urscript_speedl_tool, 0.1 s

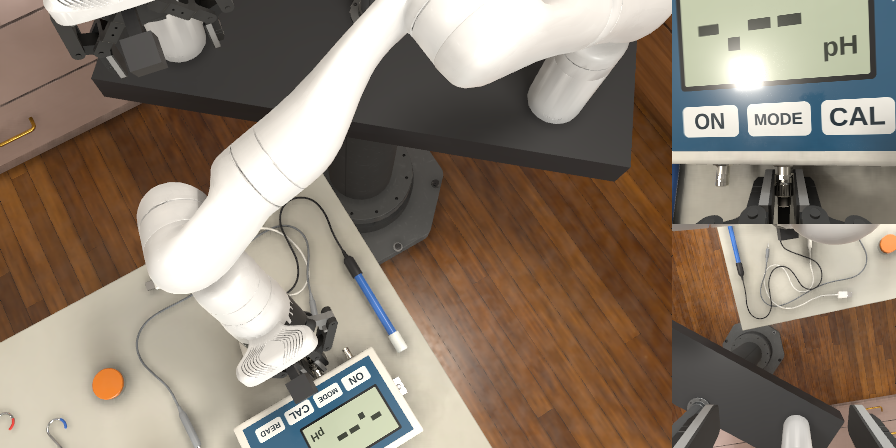R -165 515 336, 7 100 -4, -95 6 -31, 85. L -41 828 75, 34 90 -28, -85 17 -49, 13. Camera 880, -1 95 30, 100 1 0

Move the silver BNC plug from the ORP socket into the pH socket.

speedl(in_tool([0.000, 0.000, 0.000, 0.00, 0.00, 0.00]), a=5) # right
rq_move(0) # right
speedl(in_tool([0.000, 0.007, 0.000, 0.55, 0.03, 0.22]), a=5) # left
rq_move(254) # left
